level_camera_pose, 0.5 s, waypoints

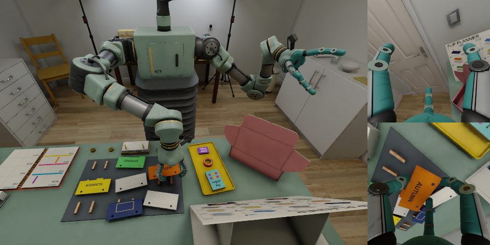R -42 554 372, 0 100 -1, 22 0 -97, 65, tips 0 -50 147, 30 19 148, -31 19 148. L 442 234 534, 29 7 -96, -95 -8 -29, 142, tips 0 82 147, 71 -41 147, -71 -41 147. Base. Camera 627, 1 64 77, 100 -1 0
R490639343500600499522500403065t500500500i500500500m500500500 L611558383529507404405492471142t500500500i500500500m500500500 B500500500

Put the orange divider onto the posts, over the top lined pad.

R458638375501600498510498401050t500504500i498497500m502498500 L610558383529507404405493471142
